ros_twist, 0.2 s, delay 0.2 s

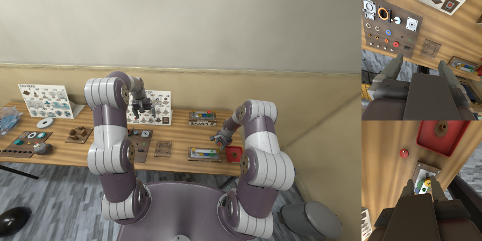R 445 -225 116, 1 0 -100, -85 -53 -1, 44. L 503 268 305, 0 0 -100, 18 -98 0, 94. Base. Camera 20 7 861, 64 6 -77, 9 -100 0

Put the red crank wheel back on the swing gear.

right_twist: {linear: {x: 0.087, y: -0.031, z: -0.037}, angular: {x: -0.01, y: 0.02, z: 2.03}}
right_gripper: {position: 0.044}
left_twist: {linear: {x: 0.000, y: 0.000, z: 0.000}, angular: {x: 0.00, y: 0.00, z: 0.00}}
left_gripper: {position: 0.094}
cmd_vel: {linear: {x: 0.000, y: 0.000}, angular: {z: 0.00}}
